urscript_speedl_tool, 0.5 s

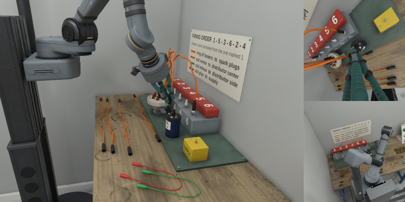R 79 306 818, 39 82 41, 41 25 -88, 20. Base. Camera 515, 1 37 93, 100 -3 0

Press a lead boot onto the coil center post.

speedl(in_tool([0.020, -0.007, 0.070, 0.15, 0.08, 0.02]), a=5)
rq_move(235)
set_base([0.000, 0.000, 0.000])
